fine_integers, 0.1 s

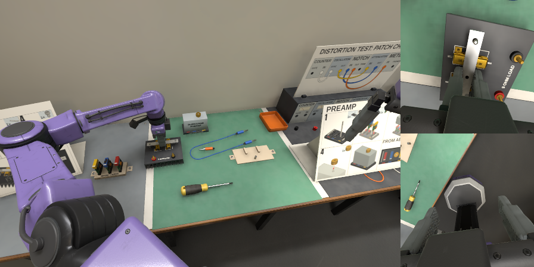R 476 -107 385, 0 0 -100, 0 -100 0, 94. L 420 472 63, 0 0 -100, -70 -72 0, 17. Base. Head 36 46. Camera 115 47 623, 57 41 -72, 59 -81 0
47640,-10746,38503,-31413,23,-20,9400,41999,47189,6259,-29103,11822,-12,1718,0,0,0,6266,7994

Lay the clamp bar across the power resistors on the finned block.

47704,-10714,38479,-31416,25,-14,9400,42009,47202,6041,-29115,11822,-10,3818,2,-1,-5,6263,7993
